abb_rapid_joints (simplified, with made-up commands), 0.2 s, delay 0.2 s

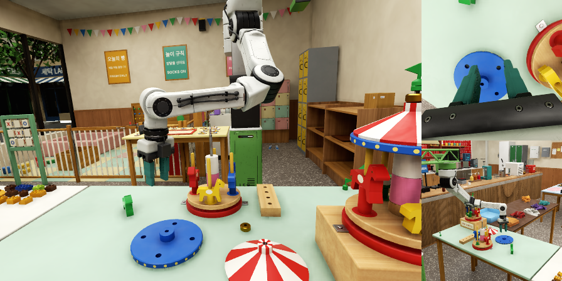R joints -18 49 84 78 -55 -84 -117, 733 -271 150, -7 -10 -99, -85 53 0, 40. Torso joints 608. Base. Camera 1335 -18 382, -97 -14 -20, -13 99 -5
MoveAbsJ [-17.8,49.2,84.0,78.2,-55.1,-83.8,-117.0], v10, fine, tool0;
g_MoveTo 40.3;
Set_torso [607.8];
Set_base [0.0,0.0,0.0];

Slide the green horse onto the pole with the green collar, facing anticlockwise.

MoveAbsJ [2.2,49.7,80.8,62.1,-56.9,-76.7,-105.4], v400, fine, tool0;
Set_base [0.2,0.0,0.0];
